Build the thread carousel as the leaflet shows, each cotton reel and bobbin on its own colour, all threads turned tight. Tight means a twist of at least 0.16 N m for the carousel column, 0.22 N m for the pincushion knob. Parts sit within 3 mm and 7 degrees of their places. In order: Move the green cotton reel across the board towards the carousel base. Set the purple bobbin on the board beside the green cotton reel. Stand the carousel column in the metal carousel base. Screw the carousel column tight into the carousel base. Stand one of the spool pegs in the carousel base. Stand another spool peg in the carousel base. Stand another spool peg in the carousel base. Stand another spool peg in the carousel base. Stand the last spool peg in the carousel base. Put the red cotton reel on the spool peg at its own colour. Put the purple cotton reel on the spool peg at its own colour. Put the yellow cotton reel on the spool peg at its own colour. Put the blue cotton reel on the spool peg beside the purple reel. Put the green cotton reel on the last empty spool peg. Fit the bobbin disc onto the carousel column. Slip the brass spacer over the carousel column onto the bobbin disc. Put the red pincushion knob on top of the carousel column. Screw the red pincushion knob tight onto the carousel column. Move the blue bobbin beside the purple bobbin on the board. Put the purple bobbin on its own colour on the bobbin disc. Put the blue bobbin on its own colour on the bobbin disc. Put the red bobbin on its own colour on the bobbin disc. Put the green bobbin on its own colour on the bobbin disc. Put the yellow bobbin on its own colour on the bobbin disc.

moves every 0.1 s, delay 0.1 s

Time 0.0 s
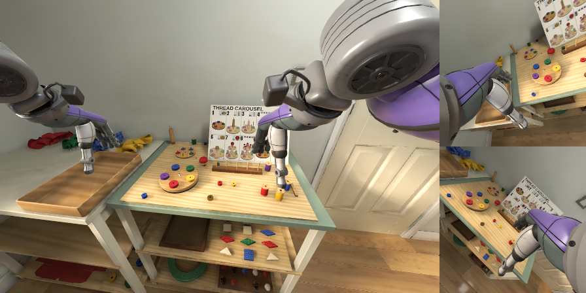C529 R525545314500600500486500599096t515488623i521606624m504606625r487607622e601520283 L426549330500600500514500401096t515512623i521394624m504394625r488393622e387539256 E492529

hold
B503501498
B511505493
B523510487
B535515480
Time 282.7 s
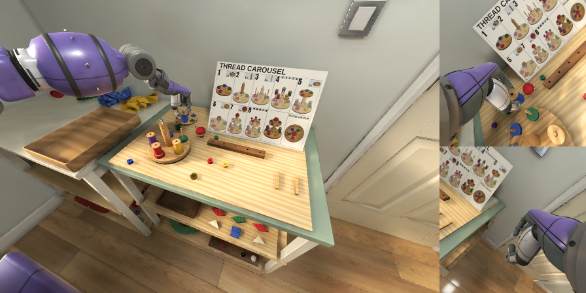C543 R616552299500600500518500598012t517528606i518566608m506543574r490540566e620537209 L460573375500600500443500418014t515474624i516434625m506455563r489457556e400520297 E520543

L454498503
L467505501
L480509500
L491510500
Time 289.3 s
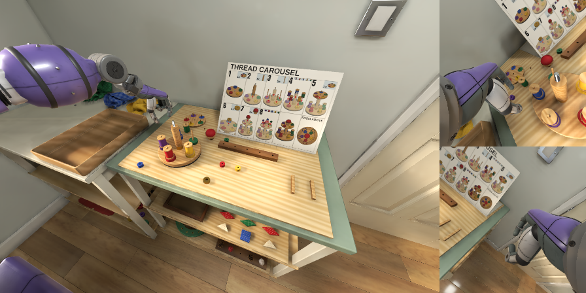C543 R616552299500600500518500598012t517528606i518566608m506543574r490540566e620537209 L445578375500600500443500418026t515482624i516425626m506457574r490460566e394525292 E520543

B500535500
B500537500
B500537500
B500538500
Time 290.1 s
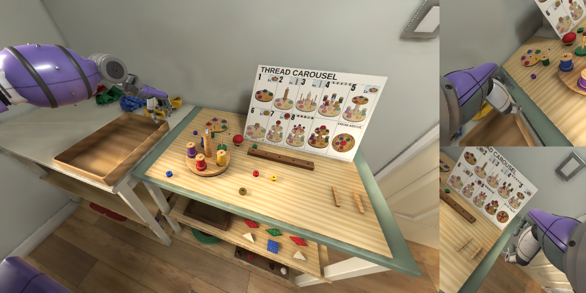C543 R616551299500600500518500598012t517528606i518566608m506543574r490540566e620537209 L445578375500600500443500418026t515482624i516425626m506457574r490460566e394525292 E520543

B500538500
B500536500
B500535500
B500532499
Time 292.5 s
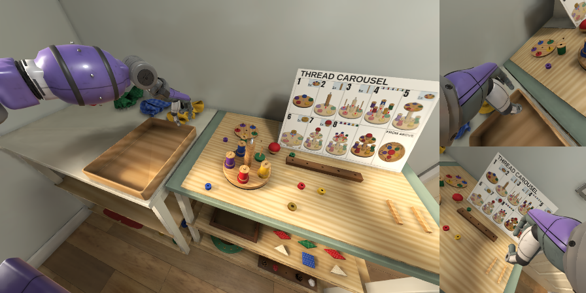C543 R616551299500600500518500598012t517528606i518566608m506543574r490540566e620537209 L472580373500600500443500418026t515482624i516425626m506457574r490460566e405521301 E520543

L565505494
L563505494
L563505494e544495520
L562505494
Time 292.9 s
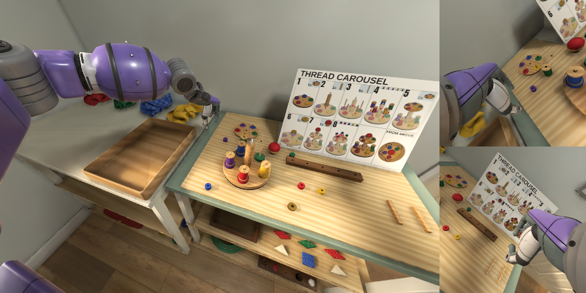C543 R616551299500600500518500598012t517528606i518566608m506543574r490540566e620537209 L499583370500600499443499418026t515482624i516425626m506457574r490460566e423520311 E520543

L561506495
L554509495
L542513496e538503508
L527515497e525504504
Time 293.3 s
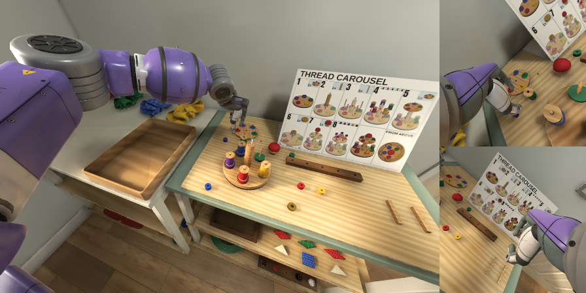C543 R616552299500600500518500598012t517528606i518566608m506543574r490540566e620537209 L521587368500600499443499418026t515482624i516425626m506457574r490460566e441521316 E520543

L514514499
L504511500
hold
hold
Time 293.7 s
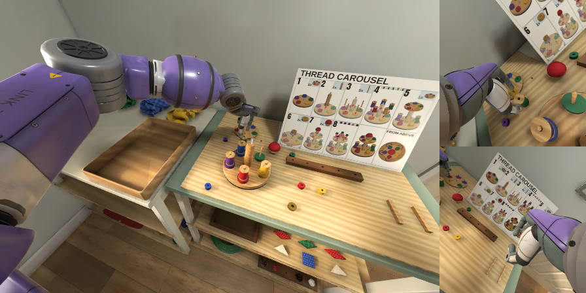C543 R616551299500600500518500598012t517528606i518566608m506543574r490540566e620536209 L525591368500600500443500418026t515482624i516425626m506457574r490460566e445522317 E520543

hold
hold
L500506500
L500512500
L500517499
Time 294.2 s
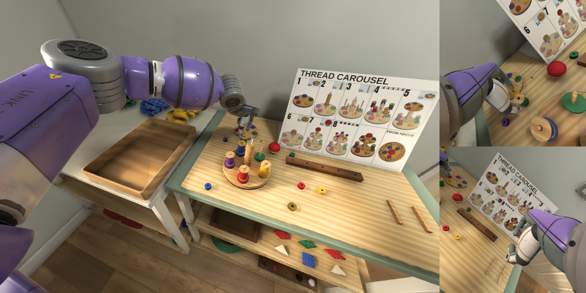C543 R616551299500600500518500598012t517528606i518566608m506543574r490540566e620536209 L525591368500600500443500418026t515482624i516425626m506457574r490460566e445523317 E520543

L500517499
L501513500
L501507500
L500503500501500500500
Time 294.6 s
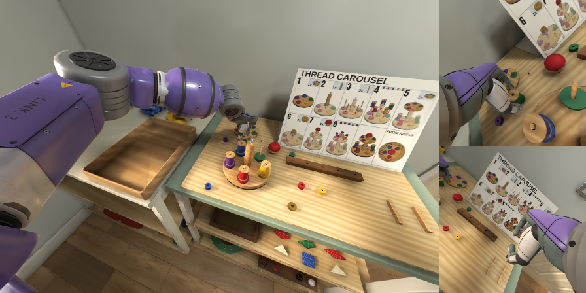C543 R616551299500600500518500598012t517528606i518566608m506543574r490540566e620536209 L525598367500600500443500418026t515482624i516425626m506457574r490460566e446526317 E520543

hold
hold
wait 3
L501500500
hold
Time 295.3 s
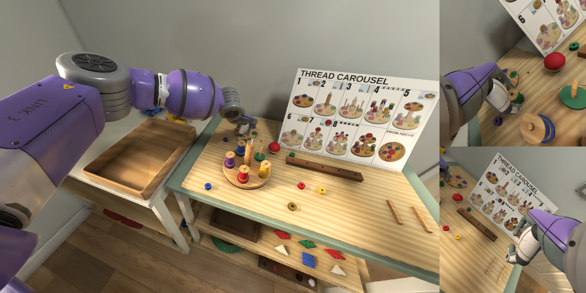C543 R616551299500600500518500598012t517528606i518566608m506543574r490540566e620536209 L525599367500600500443500418026t515482624i516425626m506457574r490460566e446527317 E520543

hold
hold
Lt500495500i500506500
hold
Lt500495500i500506500
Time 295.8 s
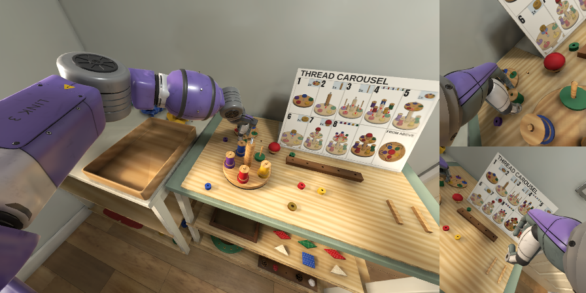C543 R616551299500600500518500598012t517528606i518566608m506543574r490540566e620536209 L525599367500600500443500418020t515478625i516429626m506457574r490460566e446527317 E520543

Lt499496500i499506500
Lt500496500i500506500
Lt500495500i500507500
Lt500498499i500504499
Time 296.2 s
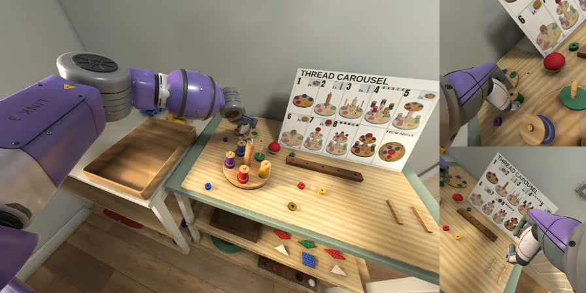C543 R616551299500600500518500598012t517528606i518566608m506543574r490540566e620536209 L525599367500600500443500418014t515475625i515434626m506457574r490460566e446527317 E520543

Lt501494499i501507498m500500499r500500499
Lt501491498i502510497m500500497r500500497
Lt501490498
L500498500500499500500t501489498m500500497r500500497
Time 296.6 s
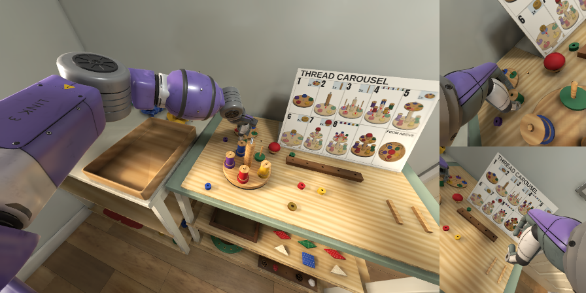C543 R616551299500600500518500598012t517528606i518566608m506543574r490540566e620536209 L525599367500600500443500418013t515475625i516436626m507457572r490460563e446527317 E520543

L500495500m500500497r500500497
L500487500500497500500t500490498m500500497
L500478499500495500500m500500497r500500497
L502467496500494500500e499480498
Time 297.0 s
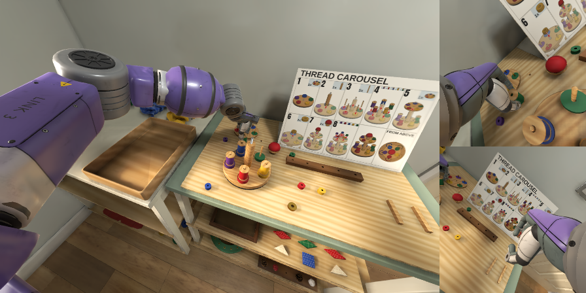C543 R616551299500600500518500598012t517528606i518566608m506543574r490540566e620536209 L525593367500600500447500415013t515474625i516435626m507457568r490460560e446524317 E520543

L504458492500494500500t501490498m500500497r500499497e501475497
L509454483500494500500e502473496
L514456470499494500500m500500497r500499498e506471495
L518468460499494501500
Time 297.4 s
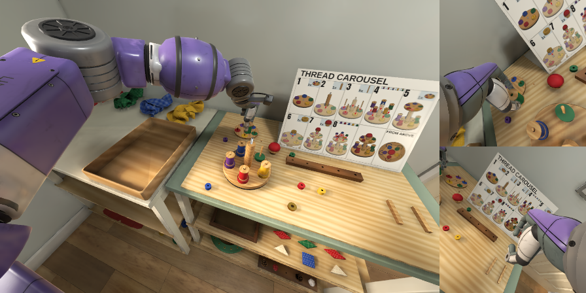C543 R616551299500600500518500598012t517528606i518566608m506543574r490540566e620537209 L528578362500600501453501412013t515474625i516435626m507457565r490459557e446516316 E520543

L520482455500494501500
L518497459500494501500t502490498m500499499r500499499
L514509470499494500500
L508515483499495500500
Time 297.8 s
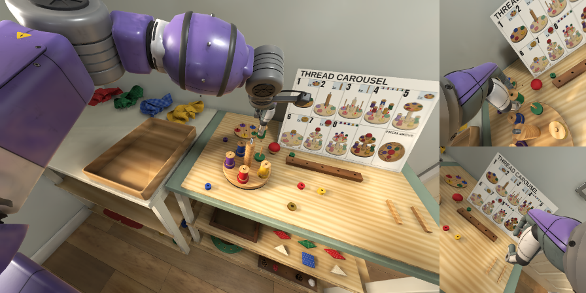C543 R616551299500600500518500598012t517528606i518566608m506543574r490540566e620537209 L536573344500600500462500407014t515474625i516435626m507456563r490457556e452509314 E520543

L503514493500496500500
L501508498
hold
hold
